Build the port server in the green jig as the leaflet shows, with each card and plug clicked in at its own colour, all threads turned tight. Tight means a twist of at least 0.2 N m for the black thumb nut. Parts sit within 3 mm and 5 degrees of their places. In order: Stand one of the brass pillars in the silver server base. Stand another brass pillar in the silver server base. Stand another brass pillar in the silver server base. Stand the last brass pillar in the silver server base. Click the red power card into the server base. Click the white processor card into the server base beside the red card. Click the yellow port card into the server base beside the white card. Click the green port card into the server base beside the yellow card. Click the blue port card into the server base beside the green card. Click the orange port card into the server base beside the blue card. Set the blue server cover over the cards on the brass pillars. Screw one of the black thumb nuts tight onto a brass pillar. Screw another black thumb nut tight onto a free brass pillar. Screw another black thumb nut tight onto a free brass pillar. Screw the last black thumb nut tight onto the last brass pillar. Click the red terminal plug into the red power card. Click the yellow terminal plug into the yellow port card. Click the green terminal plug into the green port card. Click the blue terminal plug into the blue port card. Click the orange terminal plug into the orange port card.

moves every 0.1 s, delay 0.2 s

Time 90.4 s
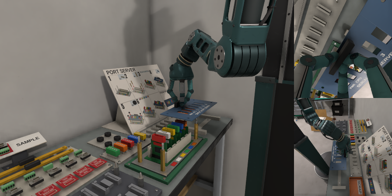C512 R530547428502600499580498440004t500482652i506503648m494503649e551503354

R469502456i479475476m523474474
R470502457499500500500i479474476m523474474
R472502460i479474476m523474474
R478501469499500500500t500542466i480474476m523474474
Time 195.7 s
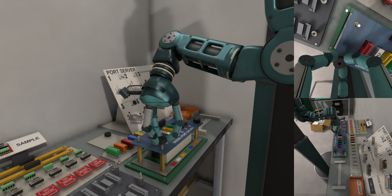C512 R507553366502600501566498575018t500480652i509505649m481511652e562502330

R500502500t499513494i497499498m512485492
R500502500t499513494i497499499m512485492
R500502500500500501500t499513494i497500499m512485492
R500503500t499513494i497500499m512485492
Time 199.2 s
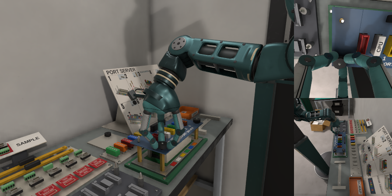C512 R508557367501600504595497532018t500480652i510506648m481511652e570500323

R502502500501539500500t500504499i499500500m504495499
R502502499500536500500t500499500i501500500m499500500
R500502499500511500500t500499500i501501500
R498502498500482500500t500499500i502501500m498501500
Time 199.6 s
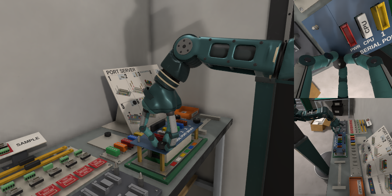C512 R509557366504600503597497477020t500479652i510506649m480511652e579498323

R497502498499463500500t500498500i502501500m498501500
R497501497498453500500t500500499i501500500m500500499
R498501496498448501500t500499500i501500500
R499501497498446501500i506504503m500500501
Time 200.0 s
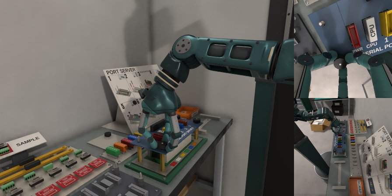C512 R508557366503600503597497522025t500478652i513508649m479512652e572499323

R500500498497445500500t500499501m503499501
R500500500497446500500
R499500501498474500500t500501500i499500500m502499499
R498500502500513500500t500506497i493496497m510494495
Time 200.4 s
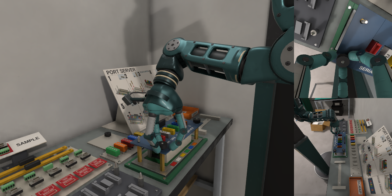C512 R509557364500600500551500586032t500476653i519511652m477513654e562503330

R498500502501540500500t500510496i487493494m516491492
R499500501500551500500t500510496i486492493m518489491
R500499500500554500500
R500499500501555500500t500507497i489494494m512493494
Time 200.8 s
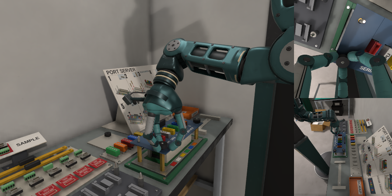C512 R508558365500600500583500556024t500481651i516509651m480511652e566501325

R500500500501550500500t500503499i495497498m502499499
R500499500501543500500t500499500i501500500m496502502
R500499500501537501500i501501500m496503501
R500500500500512501500t500499500
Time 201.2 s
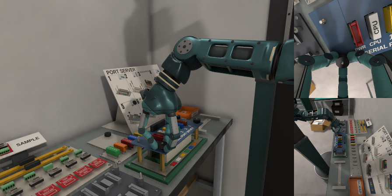C512 R508557365501600500599499485023t500480651i516510651m482510651e578498322

R500500499500482500500m498501500
R500501499500463500500m500500501
R499500500500454500500
R499500500500449500500
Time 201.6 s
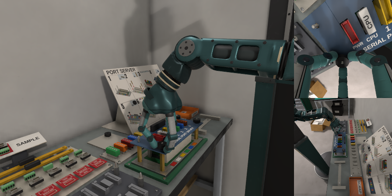C512 R508557365500600500600500498027t500479651i517510651m479512652e576498321

R500500500500446500500t500501499
R500500501499445500500t500498501i502501501m504498500
R500500501499445500500t500501500i497498499m506497497
R499500501499463500500t500507498i491495496m512493494
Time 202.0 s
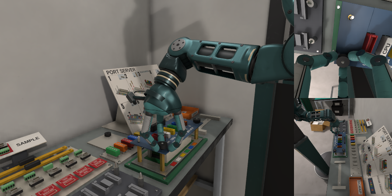C512 R508557364500600501571500570028t500478651i518511651m479512653e565502327

R498500502500501500500t500511496i486492493m518490491
R497500503501533500500
R497500502501549500500m517490491
R498499502501555500500t500508496m514492492
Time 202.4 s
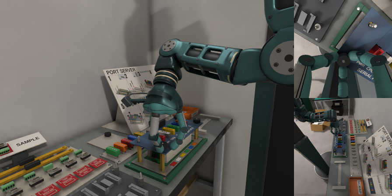C512 R509558364500600499565500576024t500481651i518510651m480511653e564502328

R499499502501556500500m512493494
R499500502501553500500t500505498i493496497m503498499
R500500502501545500500t500501500i499500500m498501502
R500499502501540501500t500499500i501501500m496502501
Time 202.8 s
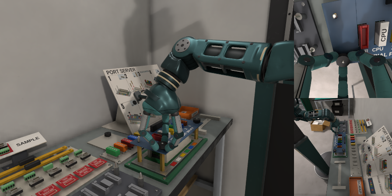C512 R508558364501600499600499505021t500481651i517510651m485509651e574498321

R500500502501521501500t500499500i502501500m496502501
R500500501501490500500
R501501500500468499500
R500500499500456500500
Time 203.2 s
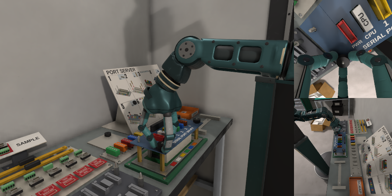C512 R508557365500600500598500479027t500479651i519511651m481511652e579497322

R499500499500450501500
R499500500500447501500i499500500
R500500501500445500500t500501501i499499501m502499500
R500500502500444499500t500502501i498499501m503498500
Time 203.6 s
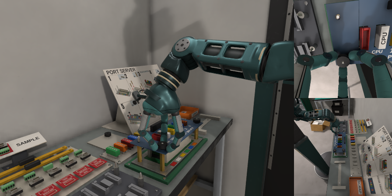C512 R508557364500600501588500548027t500479651i519511651m481511652e568500324

R499500501500454500500t500499500i499500500m503498499
R498500501500490500500t500503498i495497497m509495495
R498500502500526500500t500505497i492495495m513492493
R498500502500545500500t500506497i491495495m515492493
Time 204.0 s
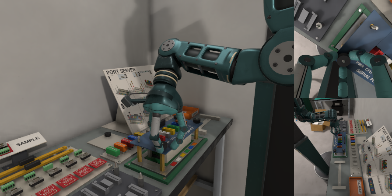C512 R508557364500600500550500587029t500480651i519511652m477513654e562503331

R499500501500553500500i491495496m514492494
R499499501501555500500t500507498i491495496
R500500501501553500500t500505498i494496497m506497497
R500500501501547500500t500501499i498499499m499500500
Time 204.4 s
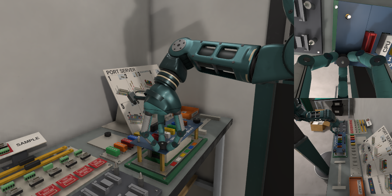C512 R508558364501600500595499530021t500481651i516510651m484509651e570500322

R500499501501542500500t500499500i501500500m497502501
R500499501501534501500m497502501
R499500501500519501500
R500500500
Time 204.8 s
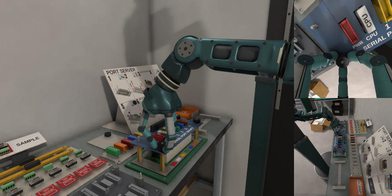C512 R508557365500600500595500468025t500479651i517510651m481511652e580497324

hold
hold
R501501499500484500500
R501501499500468500500
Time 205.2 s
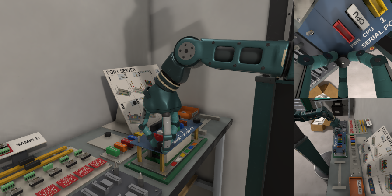C512 R508557365500600500593500463026t500479651i517510651m480511652e581497324

R500500500500458500500
R499500500500452500500t500501499
R499500500500449500500
R499500501500446500500t500498501i503502502
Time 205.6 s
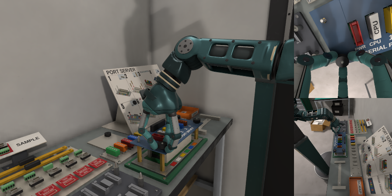C512 R508557364501600500598499521026t500479651i518510651m480511652e572499322

R500500501499444500500t500497501m501499500
R500500501499445500500t500502500i496498499m506497498
R500500501500470500500t500505498i493496497m509495496
R498500502500509500500t500506498i492495496m511493495
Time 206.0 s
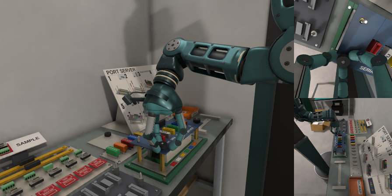C512 R508557364500600500552500586030t500478652i519511652m478513653e562502330

R498500503500538500500i491495495m513493494
R498500502501551500500t500505498i491495496m513492494
R499499501501555500500t500506497i491495496
R500500501501555500500t500508497i491495496m510494495
